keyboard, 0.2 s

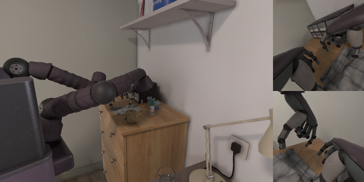R -79 358 1039, -27 92 29, -60 -40 70, 46, tips 15 -2 139, 15 84 141, 7 35 79, -9 32 70, -22 32 63. L -166 360 1002, 16 97 15, -1 16 -99, 46, tips 15 1 139, 15 -85 141, 6 -35 79, -9 -32 70, -22 -32 62. Camera 410, 0 26 97, 100 0 0

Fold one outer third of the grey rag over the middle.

R> d15 w10 k6 e3 l5 x1 thumb 0 1 0 L> d3 r2 w2 k4 e1 l1
